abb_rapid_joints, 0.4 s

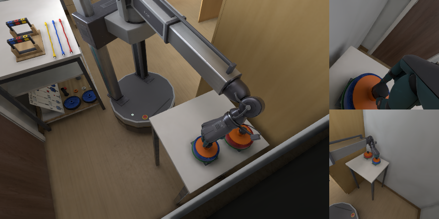R joints 16 85 307 -36 -96 106, 756 -322 871, -1 -1 -100, -53 -85 1, 6, tips 10 28 121, 18 66 123, 7 33 70, -7 29 64, -17 31 57. Torso joints 635. Base. Camera 775 -644 1528, -33 43 -84, 77 64 2
MoveAbsJ [16.2,85.2,307.3,-36.1,-95.8,105.6], vmax, fine, tool0;
g_MoveTo 6.4;
Set_thumb [9.8,27.7,121.4];
Set_index [17.7,65.6,122.9];
Set_middle [6.9,32.6,69.7];
Set_ring [-7.5,29.2,63.8];
Set_little [-17.2,30.5,56.9];
Set_torso [635.5];
Set_base [0.0,0.0,0.0];

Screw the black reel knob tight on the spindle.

MoveAbsJ [16.2,85.3,307.6,-35.9,-96.2,106.0], vmax, fine, tool0;
g_MoveTo 9.8;
Set_thumb [9.5,25.1,121.7];
Set_index [17.9,68.4,123.2];
Set_middle [6.9,32.3,69.7];
Set_ring [-8.0,29.2,64.3];
Set_little [-16.5,30.5,57.8];
